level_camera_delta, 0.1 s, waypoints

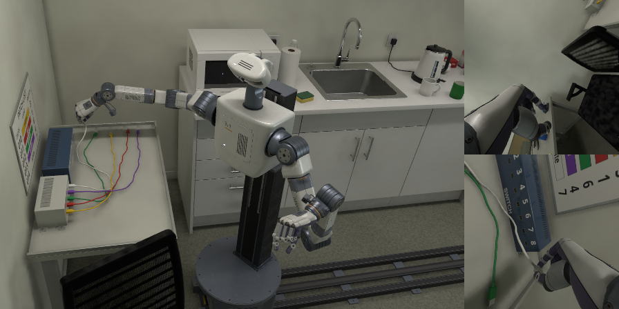R -649 1190 1904, -35 84 40, -75 0 -66, 2, tips 15 35 124, 16 58 125, 7 45 62, -10 42 56, -22 41 51. L 245 1027 972, -23 78 -57, 91 39 16, 15, tips 15 -26 124, 15 -69 125, 6 -44 74, -10 -41 66, -22 -39 59. Base. Camera 1303, 5 57 82, 100 -8 0

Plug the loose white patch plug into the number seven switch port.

R518493475500471499499t502524490i504478490m500500500r499500500l501499501 L500500500500500500501t500500500i500500500m500500500r500500500l501500500 B500500500
